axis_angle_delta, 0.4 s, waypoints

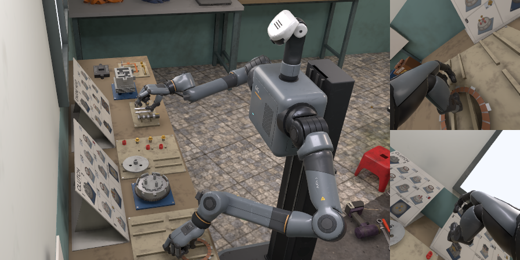R 512 -373 201, 65 12 -75, 74 12 66, 14, tips 17 25 108, 26 67 109, 6 44 75, -13 40 66. L 491 279 20, 0 0 -100, -97 -22 0, 14, tips 17 -25 107, 26 -67 109, 6 -44 74, -13 -40 66. Base. Camera 731 1221 1154, -23 -80 -55, -97 25 4

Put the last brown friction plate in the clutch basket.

right position: 0.0 0.0 0.0; gripper: 1.4; thumb: 0.0 0.0 0.0; index: 0.0 0.0 0.0; middle: 0.0 0.0 0.0; ring: 0.0 0.0 0.0
left position: 0.0 -0.1 -1.1; rotation: -0.85 -0.38 -0.38 0.1; gripper: 1.4; thumb: 0.0 0.0 0.0; index: 0.0 0.0 0.0; middle: 0.0 0.0 0.0; ring: 0.0 0.0 0.0
